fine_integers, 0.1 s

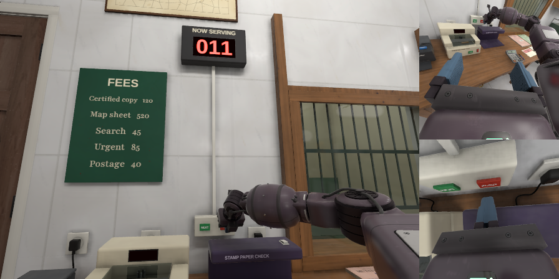R 776 -710 974, 55 -49 -67, -66 -75 0, 0. L 573 91 1134, 21 -98 -7, -98 -21 4, 94. Head -51 -10. Camera 338 -65 1204, 63 -76 17, -77 -64 0
77608,-71007,97434,24652,-9307,10872,0,57254,9115,113387,14357,-11159,12992,9400,-8816,-1720

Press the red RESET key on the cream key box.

78631,-72366,96190,24642,-9277,10916,16,57261,9109,113385,14354,-11161,12992,9400,-8825,-1702
